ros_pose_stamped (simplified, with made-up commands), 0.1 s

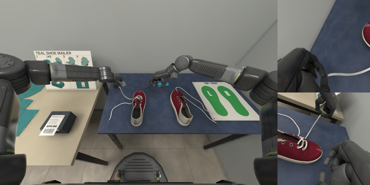R 531 -117 159, -8 4 -100, 47 88 -1, 5, tips 18 32 106, 18 62 108, 7 43 74, -10 40 66, -22 39 59. L 588 157 108, 9 20 -97, -91 40 0, 0, tips 17 -39 107, 19 -52 109, 7 -44 68, -10 -41 60, -22 -40 55. Base. Head 0 46. Camera 102 0 600, 65 0 -76, 0 -100 0
right_pose: {position: {x: 0.5308, y: -0.1174, z: 0.1587}, orientation: {x: -0.244, y: -0.969, z: -0.009, w: 0.045}}
right_gripper: {position: 0.0055}
right_thumb: {thumb_x: 0.0176, thumb_y: 0.0321, thumb_z: 0.1061}
right_index: {index_x: 0.0181, index_y: 0.0617, index_z: 0.1077}
right_middle: {middle_x: 0.0065, middle_y: 0.0435, middle_z: 0.0740}
right_ring: {ring_x: -0.0097, ring_y: 0.0402, ring_z: 0.0656}
right_little: {little_x: -0.0217, little_y: 0.0390, little_z: 0.0594}
left_pose: {position: {x: 0.5882, y: 0.1568, z: 0.1080}, orientation: {x: -0.543, y: 0.832, z: 0.061, w: 0.094}}
left_gripper: {position: 0.0000}
left_thumb: {thumb_x: 0.0174, thumb_y: -0.0390, thumb_z: 0.1067}
left_index: {index_x: 0.0191, index_y: -0.0519, index_z: 0.1086}
left_middle: {middle_x: 0.0066, middle_y: -0.0438, middle_z: 0.0680}
left_ring: {ring_x: -0.0097, ring_y: -0.0410, ring_z: 0.0600}
left_little: {little_x: -0.0216, little_y: -0.0401, little_z: 0.0548}
base: {forward: 0.0000, left: 0.0000, turn_left: 0.000}
head: {pan: -0.001, tilt: 0.800}

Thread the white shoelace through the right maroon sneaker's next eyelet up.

right_pose: {position: {x: 0.5308, y: -0.1174, z: 0.1594}, orientation: {x: -0.244, y: -0.969, z: -0.009, w: 0.045}}
right_gripper: {position: 0.0061}
right_thumb: {thumb_x: 0.0177, thumb_y: 0.0325, thumb_z: 0.1064}
right_index: {index_x: 0.0180, index_y: 0.0612, index_z: 0.1075}
right_middle: {middle_x: 0.0065, middle_y: 0.0434, middle_z: 0.0740}
right_ring: {ring_x: -0.0097, ring_y: 0.0404, ring_z: 0.0655}
right_little: {little_x: -0.0214, little_y: 0.0390, little_z: 0.0593}
left_pose: {position: {x: 0.5748, y: 0.1629, z: 0.0953}, orientation: {x: -0.612, y: 0.783, z: 0.068, w: 0.087}}
left_gripper: {position: 0.0002}
left_thumb: {thumb_x: 0.0183, thumb_y: -0.0430, thumb_z: 0.1048}
left_index: {index_x: 0.0199, index_y: -0.0470, index_z: 0.1054}
left_middle: {middle_x: 0.0065, middle_y: -0.0439, middle_z: 0.0682}
left_ring: {ring_x: -0.0098, ring_y: -0.0410, ring_z: 0.0593}
left_little: {little_x: -0.0214, little_y: -0.0400, little_z: 0.0550}
base: {forward: -0.0001, left: 0.0001, turn_left: 0.000}
